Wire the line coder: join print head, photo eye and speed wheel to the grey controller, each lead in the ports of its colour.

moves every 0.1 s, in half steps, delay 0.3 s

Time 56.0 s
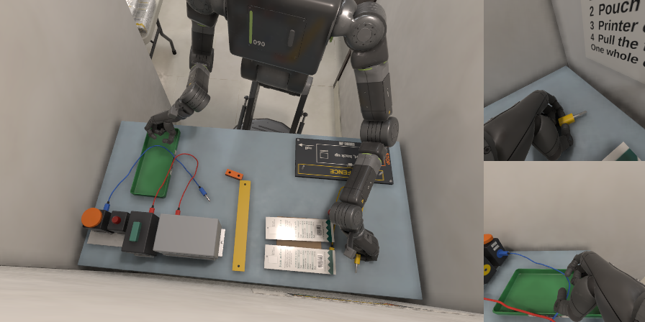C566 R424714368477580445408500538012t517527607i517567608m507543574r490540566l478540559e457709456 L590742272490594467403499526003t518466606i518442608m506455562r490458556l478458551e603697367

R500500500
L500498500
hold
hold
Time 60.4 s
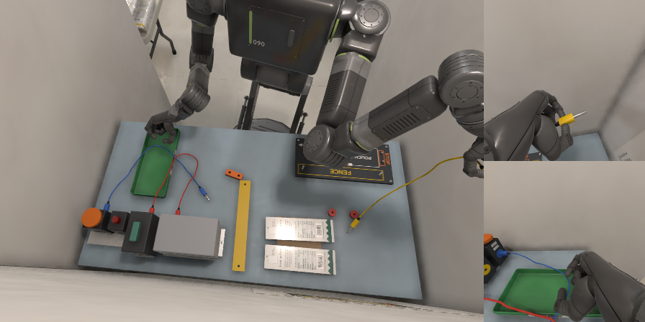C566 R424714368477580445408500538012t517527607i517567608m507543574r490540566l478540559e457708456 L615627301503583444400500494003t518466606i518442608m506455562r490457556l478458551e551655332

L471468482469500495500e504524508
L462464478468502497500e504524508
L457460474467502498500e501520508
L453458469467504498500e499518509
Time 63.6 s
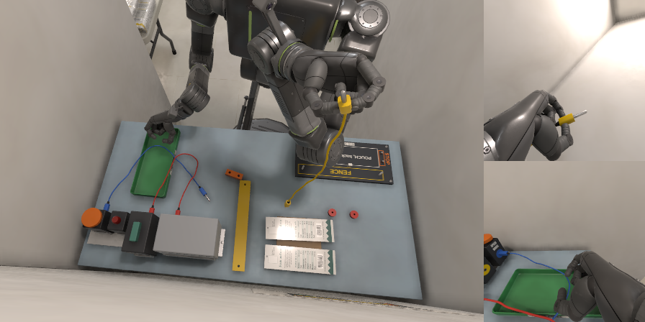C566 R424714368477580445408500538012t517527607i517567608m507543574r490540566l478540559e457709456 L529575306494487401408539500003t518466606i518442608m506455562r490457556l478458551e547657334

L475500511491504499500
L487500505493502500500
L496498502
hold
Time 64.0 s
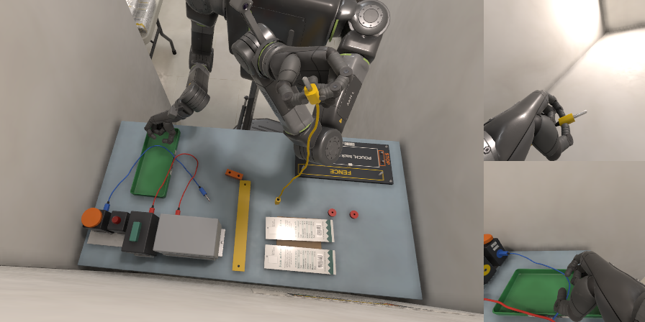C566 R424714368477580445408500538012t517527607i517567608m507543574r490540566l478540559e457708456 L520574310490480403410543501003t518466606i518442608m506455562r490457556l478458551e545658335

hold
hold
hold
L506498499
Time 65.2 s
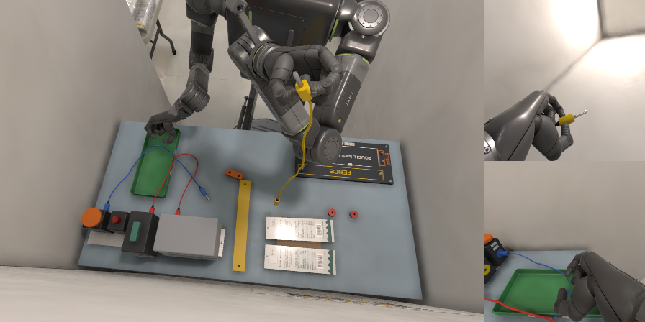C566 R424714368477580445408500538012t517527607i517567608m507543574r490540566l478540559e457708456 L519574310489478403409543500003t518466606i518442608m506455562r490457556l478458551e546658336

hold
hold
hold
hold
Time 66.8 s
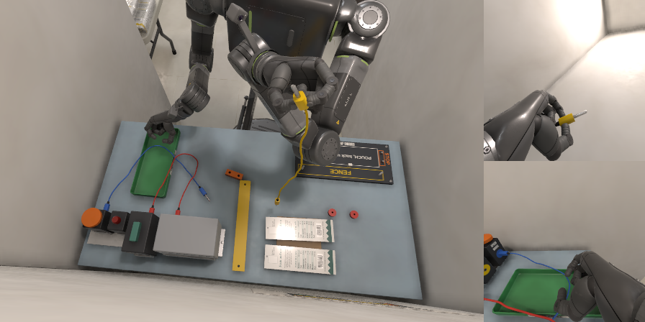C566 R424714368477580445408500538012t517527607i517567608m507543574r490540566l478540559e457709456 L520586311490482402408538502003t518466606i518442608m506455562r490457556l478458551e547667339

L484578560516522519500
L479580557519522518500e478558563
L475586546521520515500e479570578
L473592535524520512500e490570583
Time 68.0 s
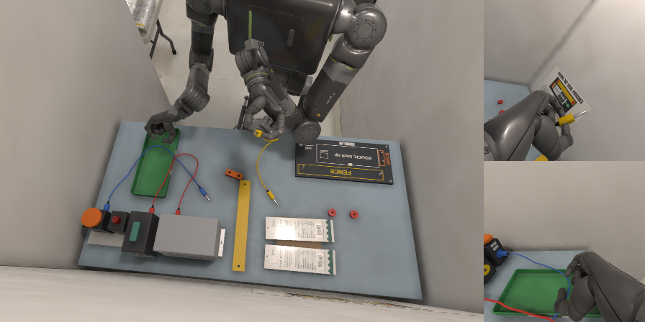C566 R424714368477580445408500538012t517527607i517567608m507543574r490540566l478540559e457709456 L504648332455522414411497546003t518466606i518442608m506455562r490457556l478458551e550701376

L463596476537506509500e510506503
L462594478536504508500e504500498
L461594479537500507500e499496492
L461596482539498503500e491494491
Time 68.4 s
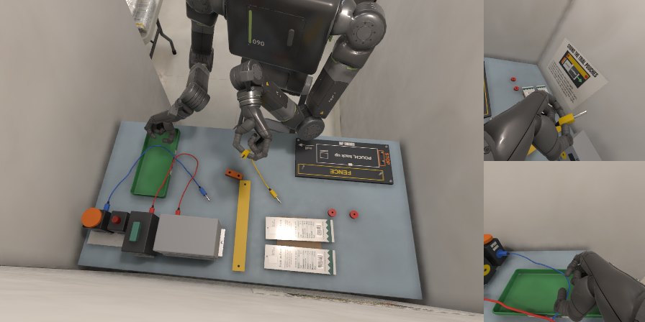C566 R424714368477580445408500538012t517527607i517567608m507543574r490540566l478540559e457709456 L496670329447539424415478548003t518466606i518442608m506455562r490457556l478458551e553703379

L462592485539496501500e485490487
L460592487540494499500e480486481
L459594485538492498500e476480471
L459594478538490495500e473470461
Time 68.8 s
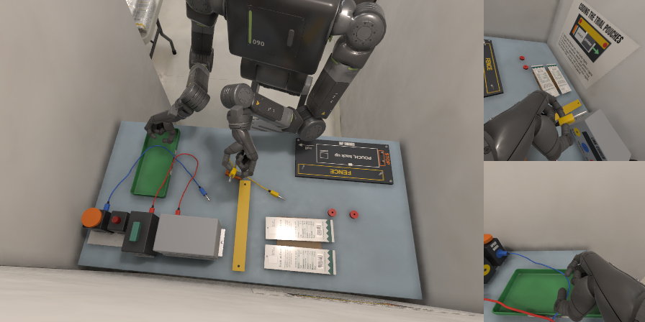C566 R424714368477580445408500538012t517527607i517567608m507543574r490540566l478540559e457709456 L487692325446556437416463539003t518466606i518442608m506455562r490457556l478458551e551702377

L462592471540488492500e465460453
L464588464543486489500e455448446
L468580462541486487500e449440447
L479556468527492493500e464448457
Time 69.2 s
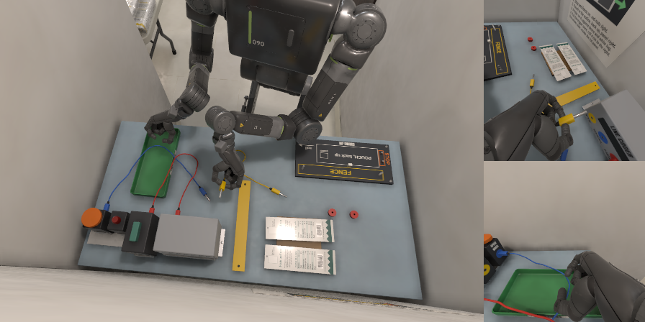C566 R424714368477580445408500538012t517527607i517567608m507543574r490540566l478540559e457708456 L478713322453574452412457521003t518466606i518442608m506455562r490457556l478458551e545695369

L490532473e484466471
L497514483e496484485
L502502494500500500500e499496494
hold
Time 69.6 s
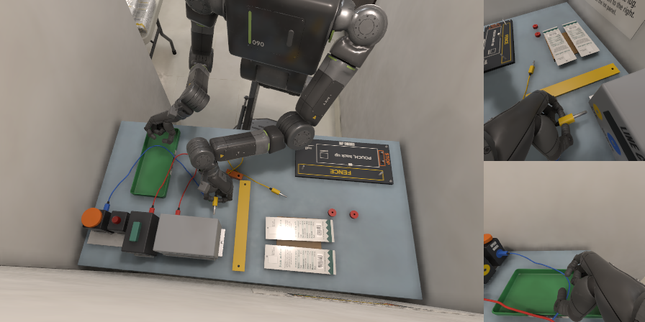C566 R423714368477580445408500538012t517527607i517567608m507543574r490540566l478540559e457708456 L472729316462586467408461504003t518466606i518442608m506455562r490457556l478458551e538685360

hold
L500498500
hold
L499500494500502500500
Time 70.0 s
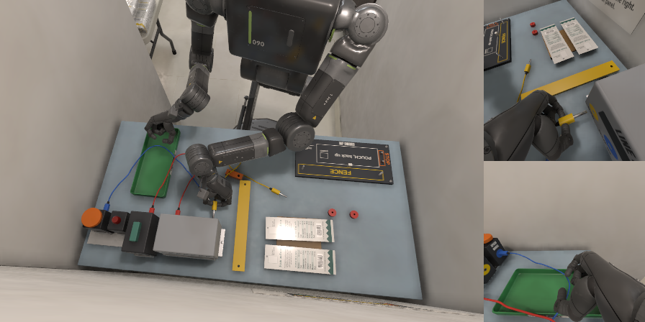C566 R424714368477580445408500538012t517527607i517567608m507543574r490540566l478540559e457709456 L472730314462587467408461504003t518466606i518442608m506455562r490457556l478458551e537685360

L496500488500504500500e498488489
L497498483e497484483
L500496483e499486484
L499498487e499488487
L500498490e501488488
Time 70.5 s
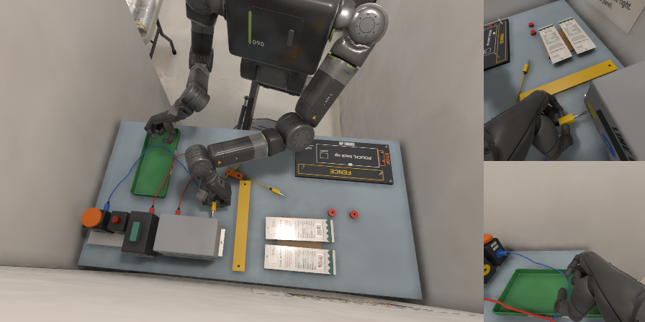C566 R424714368477580445408500538012t517527607i517567608m507543574r490540566l478540559e457709456 L471730313462587468408461505003t518466606i518442608m506455562r490457556l478458551e537682358

L502498494e501492491
L502498497
L501498498502500501500t500493497i502510494r500499500
L503498500
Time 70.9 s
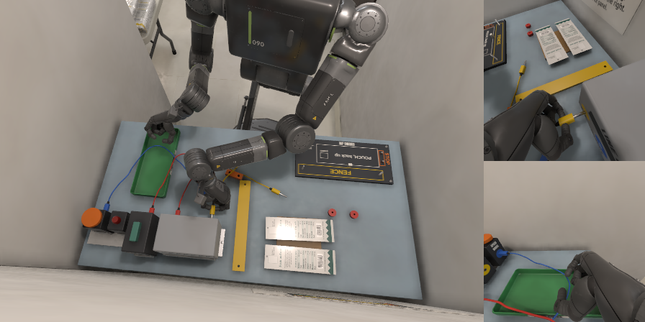C566 R424714368477580445408500538012t517527607i517567608m507543574r490540566l478540559e457709456 L470730310462587468408461506003t518466606i518442608m506455562r490457556l478458551e537680355

hold
hold
hold
L500498493500498500500t501486493i503516490m500500501r500500501l501501501
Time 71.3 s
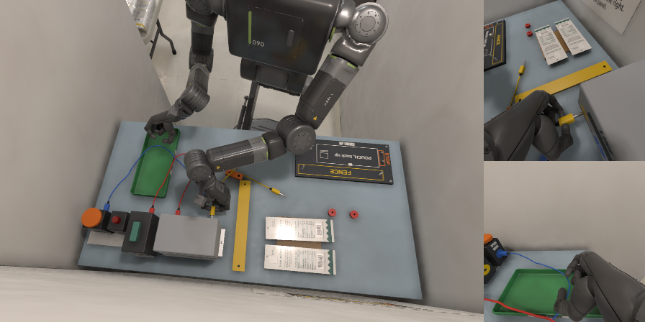C566 R424714368477580445408500538012t517527607i517567608m507543574r490540566l478540559e457709456 L470730310461587468408461505003t518466606i518442608m506455562r490457556l478458551e537680355

L498498486500494500500t502478486i505523483m500500502e489482492
L498498482t503476485i505524481m500500501e489478487
L500496480t503475484i505525480r500500499e494480488
L500496476m500500499l500500499e494480488
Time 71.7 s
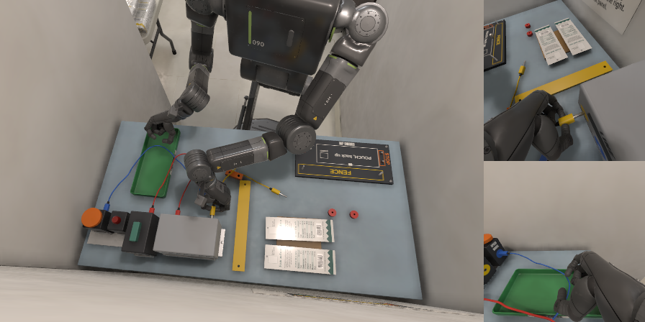C566 R424714368477580445408500538012t517527607i517567608m507543574r490540566l478540559e457709456 L470730309462587468408461504003t518466606i519442608m506455563r490457556l478458551e536679354

L499498474t504476485e492480487
L499498474e491480489
L498498469e490478490
L496496468t505476484i506526481e490476490
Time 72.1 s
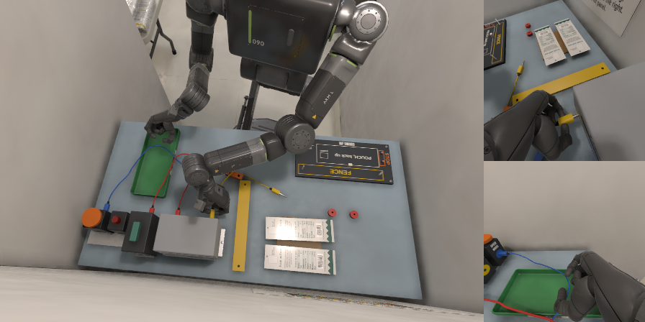C566 R424714368477580444408500538012t517527607i517567608m507543574r490540566l478540559e457709456 L470730306462587468408461503002t516465605i518441608m506455563r490457556l478459551e535675352

R500500493500500500500 L498496469e490480490
R500500493 L498498472e493484493
hold
hold
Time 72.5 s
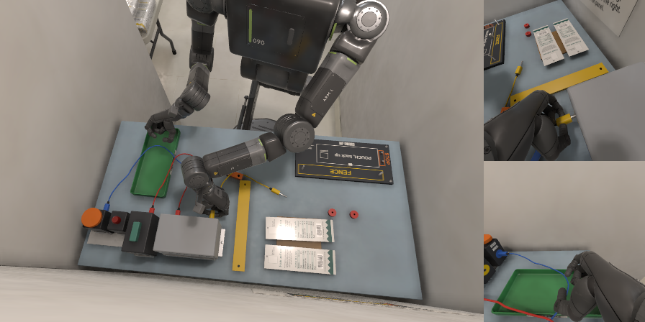C566 R424714368477580444408500538012t517527607i517567608m507543574r490540566l478540559e457709456 L469730304462587467408461502001t514464605i518441608m506455563r490457556l478459551e534672351

hold
L500498493500508500500t505482490i505521487
L501498498500516500500t502493497i502508496e522500483
R509500494 L503500500502520501500t499500500i500500501
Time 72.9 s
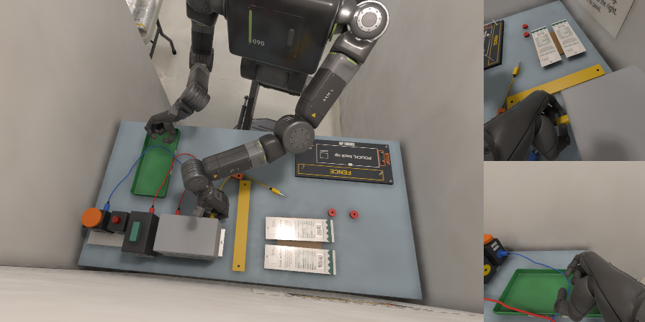C566 R424714368477580444408500538012t517527607i517567608m507543574r490540566l478540559e457709456 L469730303462587468408461502001t514464605i518441608m506455563r490457556l478459551e533672350

R521502491 L502500501502518501500t499501500i500499500
R534504487500498500500 L502500501499516504500t499502500i499499500
R543506484502494501500 L502496501498516506500t499503500i500499499
R554506479502488501500e511502491 L504480501494516508500t499506501i499495499m500501502r500501501l500501501
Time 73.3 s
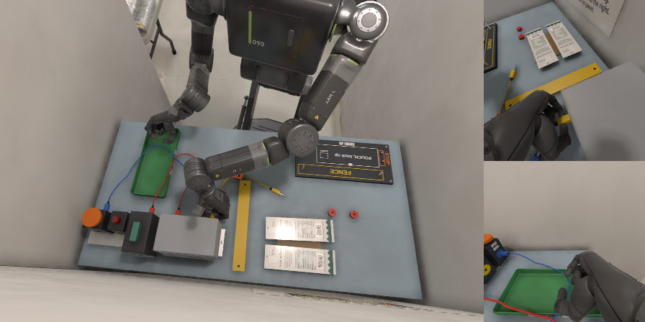C566 R425714367477580444408500538012t517527607i517567608m507543574r490540566l478540559e458709455 L470730303459587472409461512003t515465605i518440609m506455563r490457556l478459551e538673347

R561506477503482502500e507500493 L506462502493516510500t501510500i499490498m500501505r500501502l501502503
R565508478506476502500e508500496 L515452503493514507500t502507500i499491498m500502507r500502506l501502505
R568508477506474502500e508502496 L527452507492514504500i500496499m500501507r500501504
R566508476506472502500e505502493 L548460515494512501500t502500501i500501501m500500506r500503504
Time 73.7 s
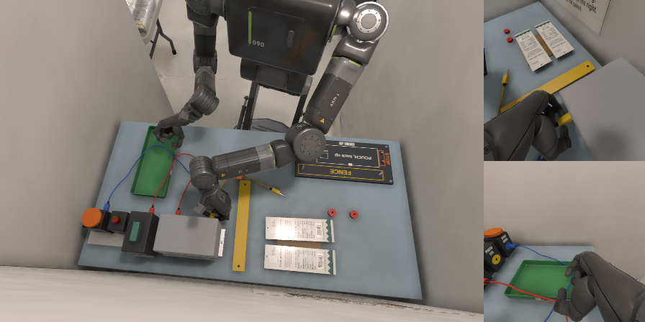C566 R435716363480580444405499533012t517527607i517567608m507543574r490540566l478540559e461710453 L470727304452584474413457523010t514470606i517435608m506456564r490458556l478459551e545674345

R565508475506470502500e500502493 L568468522496512495500i500502501r500502503l500499503
R565508475506468502500e497500493 L586472524496512492500m500499502r500501503l500500503
R563508476506466502500e496500492 L596476527497510490500m500500501
R563508476509464501500e494500488 L602478516496506492500m500500501r500499501l500500502
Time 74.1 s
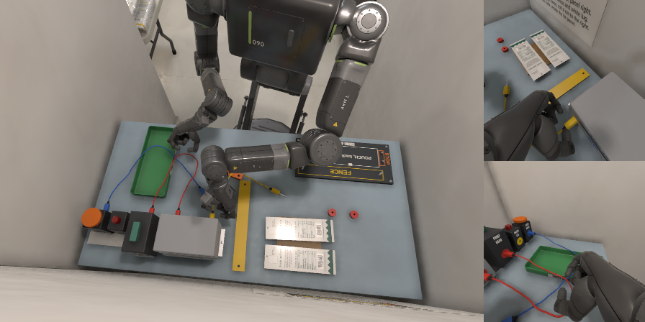C566 R449718358489583445401496513012t517527607i517567608m507543574r490540566l478540559e462710452 L477718306448582475416456534017t516476606i517430608m506457572r491460562l479461556e558676341

R563508476508462503500e493500485 L603480500493502493500r500499501l500500501
R563508476508462503500e493500483 L602482484490500493500r500499501
R562508475509464501500e493500478 L601484479487496494500r500500501
R563508474507464500500e485498470 L602482474487494494500
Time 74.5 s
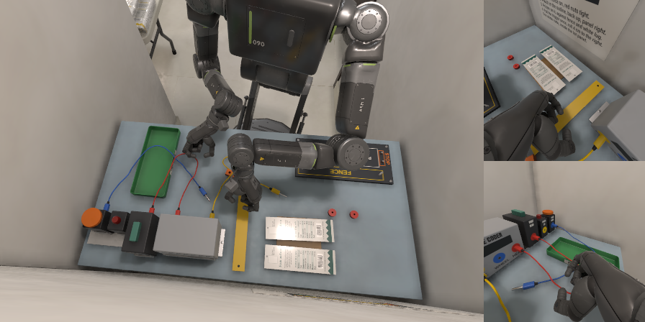C566 R463720353502586448401494487012t517527607i517567608m507543574r490540566l478540559e461710449 L498712310451583475417463541017t517475607i517430608m506457574r491460564l479461559e578676338

R565508475506462502500e469496461 L600484473489492495500
R563510476508462503500e471496458 L600484473489490495500
R562508475508462503500 L599484475489488492500
R562508475509464501500 L598482476489486492500
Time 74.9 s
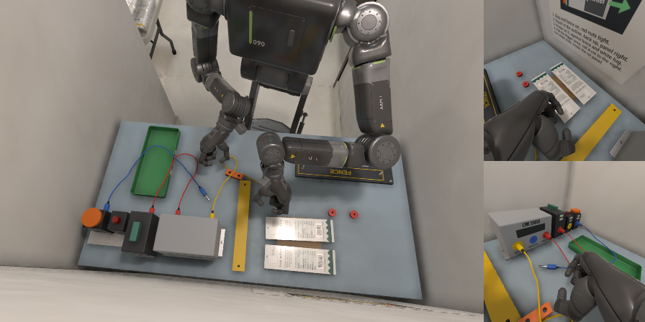C566 R478723347514588455408494461012t517527607i517567608m507543574r490540566l478540559e458710443 L520709304455583467414470541017t517475607i517430608m506456574r491460566l479461559e597672339

R562508475507466500500 L598482476490484490500
R562508475506468502500 L599482475490480490500
R562508475506470502500e507494459 L598484476493476490500
R562510475506470502500e509494457 L599484475492474487500
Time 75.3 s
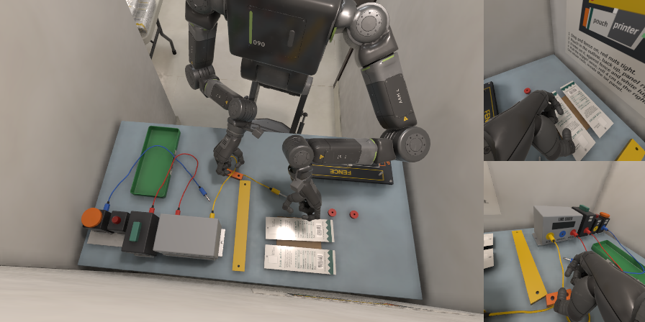C566 R492725342522591466423496437012t517527607i517567608m507543574r490540566l478540559e457709435 L542706298463582456409478535017t517475607i517430608m506456574r491460566l479461559e613668343

R559514476506472502500e513494460 L596484475492472487500
R558520477504476501500e520496465 L593484476493470485500
R557522479504480501500e522496469 L587482478494468484500
R550524482503484500500e524496473 L569486483496466485500e506476492
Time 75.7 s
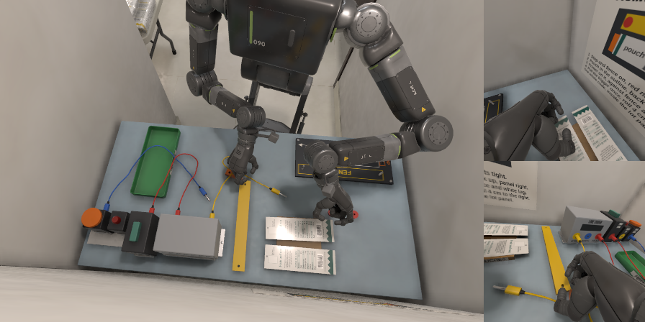C566 R506728337527593476439498421012t517527607i517567608m507543574r490540566l478540559e460708426 L565702292478581446403487519017t517475607i517430608m506456574r491460566l479461559e624663347

R543520484503490500500e524496480 L546490486496468488500e496456475
R530514489 L523494492497480493500e493464478
R520508492 L508496499e499482492
R510504497
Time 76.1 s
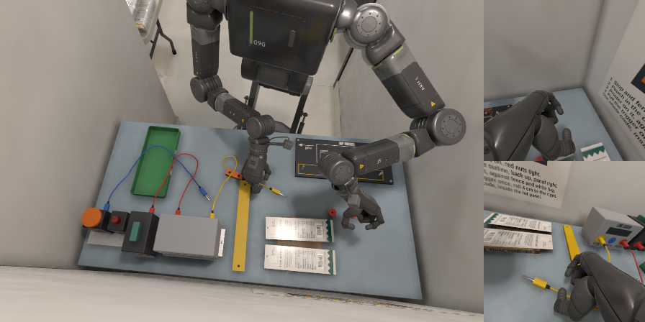C566 R518733332529594483451500413012t517527607i517567608m507543574r490540566l478540559e465707420 L582700287500580440400498496017t517475607i517430608m506456574r491460566l479461559e626657346

L499496502500500500500
hold
hold
hold
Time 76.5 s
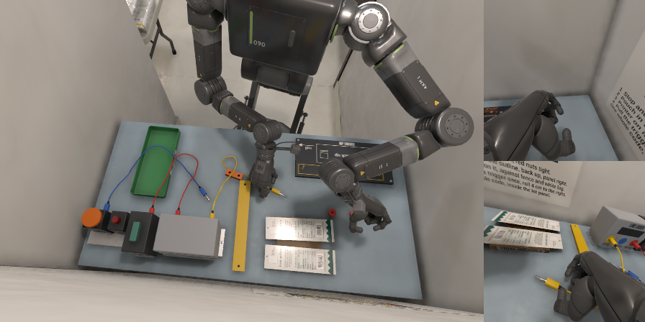C566 R522735331530594484451500413012t517527607i517567608m507543574r490540566l478540559e467707418 L585699287506580440400500490017t517475607i517430608m506456574r491460566l479461559e626654345

hold
R507510497
R515522493
R515526493
R511524495t500503500i500497500
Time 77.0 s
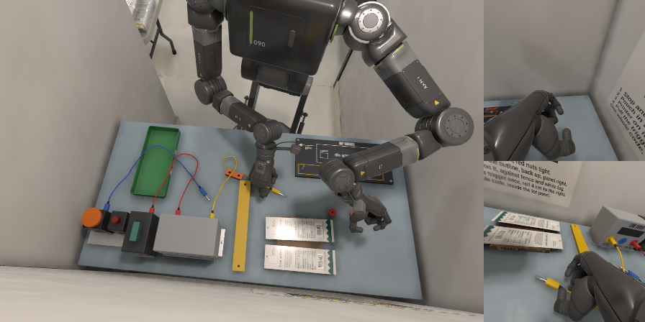C566 R522736330530594484451500413012t517527607i517567608m507543574r490540566l478540559e468707418 L585699286506580440400500490017t517475607i517430608m506456574r491460566l479461559e625654344

R507518497t500505500i501495500e497498493
R503510500i501495500e490496490 L496498502
R497504500i501495500
Ri500495500
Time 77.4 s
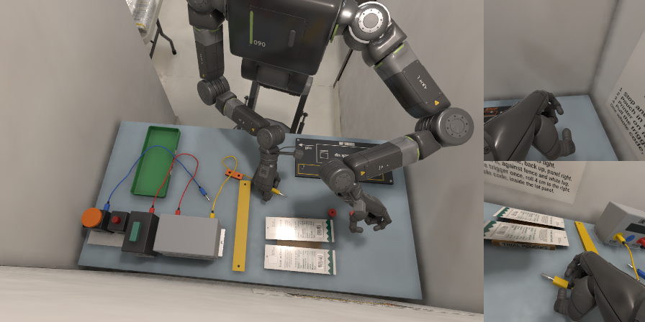C566 R525741329530594484451500413009t517530607i518564608m507543574r490540566l478540559e470707417 L585699286506580440400500490017t517475607i517430608m506456574r491460566l479461559e625654344

Rt500501500i500495500
Rt500499499i500499499
Rt501503497i501496497m500500498r500500498l501500499
Rt501508496i502493496m500500497r500500497l501500497
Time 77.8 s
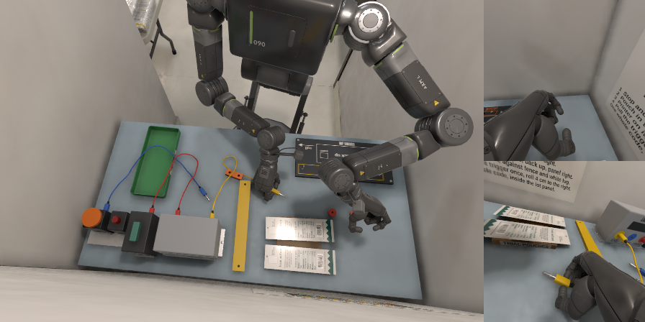C566 R525742329530594484451500413004t517532607i518559608m507543574r490540566l478540559e469706417 L585699287506580440400500490017t517475607i517430608m506456574r491460566l479461559e625654344

Rt501509496i502492496m500500497
Rt500509497i501491496m500500497r500500497l500500497
Ri501491496m500500497r500500497
R499496502m500500497l500500498
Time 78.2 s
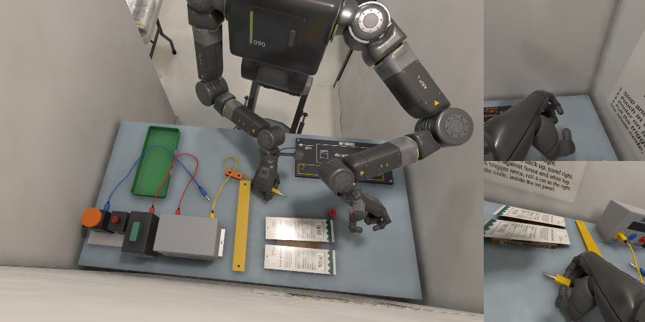C566 R525742329530594484451500413002t518533605i519558607m507543572r490540563l479540557e469706417 L585699287506580440400500490017t517475607i517430608m506456574r491460566l479461559e625654344

Rt501509496m500500497r500500497l501501498
hold
Rm500500497r500501497l500501498
hold
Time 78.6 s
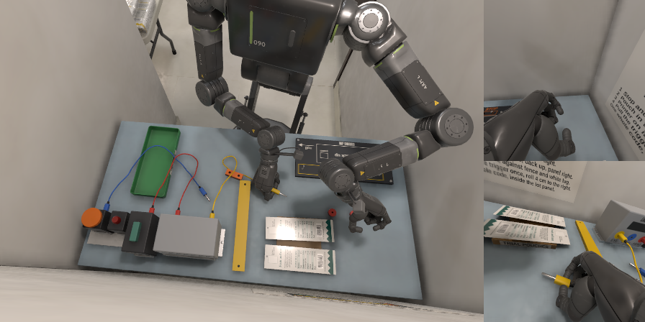C566 R525741329530594484451500413002t517534606i519558608m507544568r490540560l479540554e469706417 L585699287506580440400500490017t517475607i517430608m506456574r491460566l479461559e625654344

R500490500m500500497l500500498
R500478500i501490495m500501498r499501498l500501498
R492462501
R482452504
R468446507m500501499r500502499
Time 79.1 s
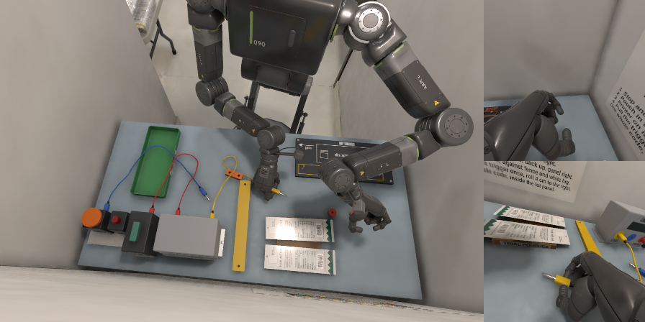C566 R525740329530594484451500413002t517534606i519558608m507544564r490541557l479541552e469706416 L585699287506580440400500490017t517475607i517430608m506456574r491460566l479461559e625654344

R451444510e462496498
R440442511500502500500
R432442513500506500500
R430448512500512500500
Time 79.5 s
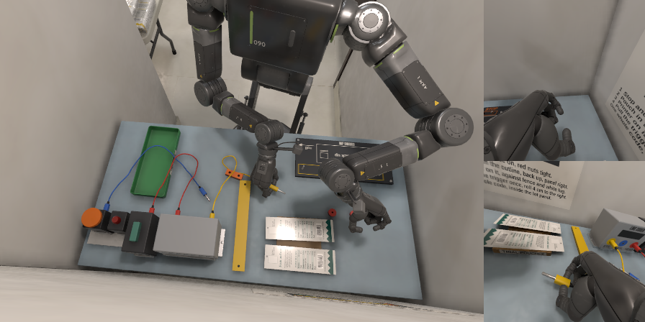C566 R520730330530594484451500413003t517534606i518558608m507545563r490543556l478542551e464706416 L585699287506580440400500490017t517475607i517430608m506456574r491460566l479461559e625654344

R429458511500518500500
R424472510500522500500
R418486508500526500500e470498515
R414492507500528500500e468498517
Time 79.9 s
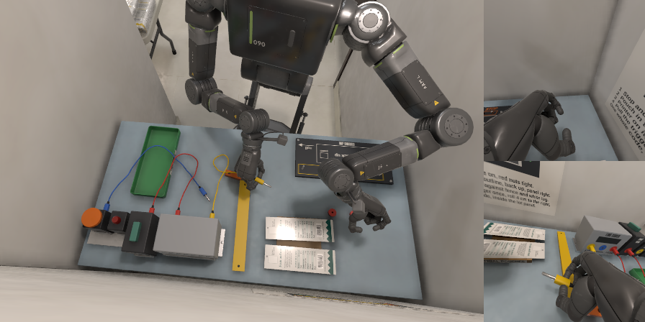C566 R506719332529594481446500416003t517534606i518558608m507545563r490543556l478542551e457705418 L585699287506580440400500490017t517475607i517430608m506456574r491460566l479461559e625654344

R409494507500530500500e473500517
R411494508500532500500e478500517
R411494508500534500500e482498514
R411494508499536502500e484498513
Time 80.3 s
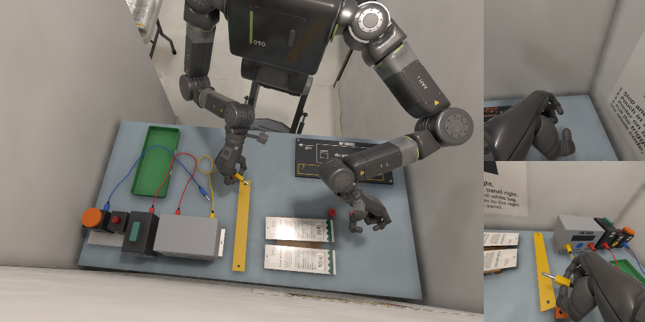C566 R488716334525594476430500428003t517534606i518558608m507545563r490543556l478542551e451705422 L585699287506580440400500490017t517475607i517430608m506456574r491460566l479461559e625654344

R411496508500536503500e486498510
R412498506502536501500e488496506
R413498502500536500500e489496502
R411502498500536500500e490496497
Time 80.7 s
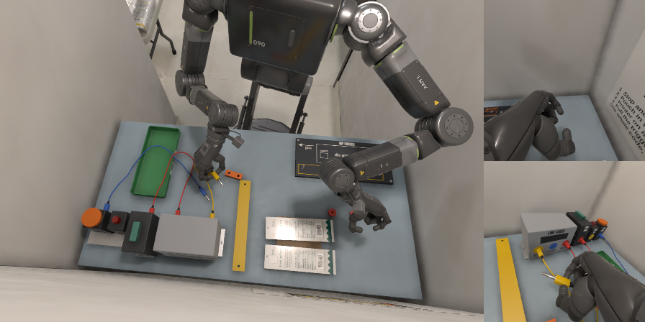C566 R469715335518594470414500448003t517534606i518558608m507545563r490543556l478542551e447705425 L585699287506580440400500490017t517475607i517430608m506456574r491460566l479461559e625654344

R413506492500536500500e490494490
R412508486500536500500
R413510485500532500500
R416510484499530502500
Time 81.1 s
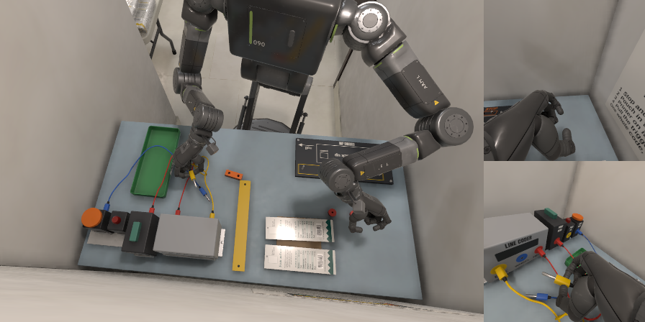C566 R450715335510594467404500473003t517534606i518558608m507545563r490543556l478542551e444704425 L585699287506580440400500490017t517475607i517430608m506456574r491460566l479461559e625654345

R414512486500530503500
R416512484500526500500
R414512483500522500500e479484478
R417516482500518500500e476484478
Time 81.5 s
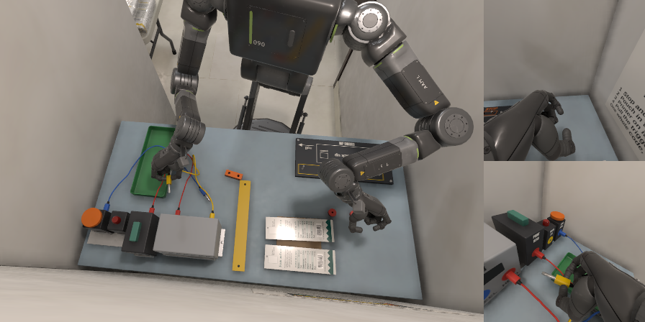C566 R431718332501594466400500497003t518534606i518558608m507545563r490543556l478542551e443702421 L585699286506580440400500490017t517475607i517430608m506456574r491460566l479461559e625654345

R423526480499514502500e481486482
R435534478499508502500
R446536476
R462532478
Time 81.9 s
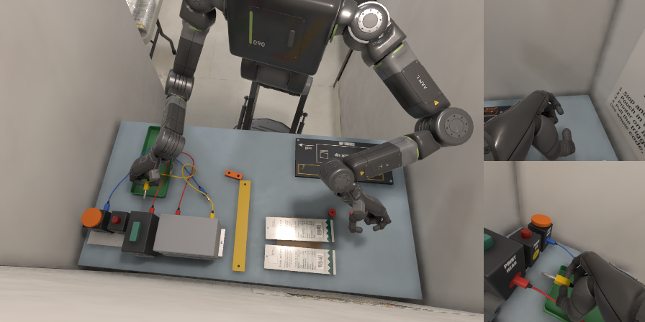C566 R413721328496594467401500512003t518534606i518558608m507545563r490543556l478542551e439699416 L585699286506580440400500490017t517475607i517430608m506456574r491460566l479461559e625654344

R475520480
R488508486
hold
R500498500
